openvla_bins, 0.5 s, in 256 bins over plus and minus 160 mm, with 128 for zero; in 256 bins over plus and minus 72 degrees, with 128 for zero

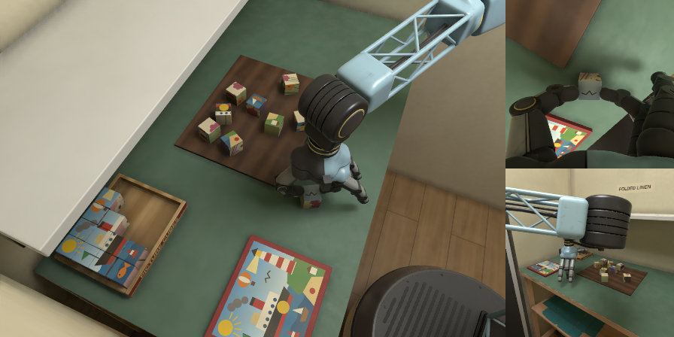R 132 52 795, 2 53 85, 100 -9 3, 33, tips 0 -30 158, 30 110 168, 0 27 160, -30 110 168. Camera 738, 1 -54 -84

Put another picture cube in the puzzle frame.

128 121 116 132 154 168 62 128 127 128 128 138 120 128 129 128 128 139 120
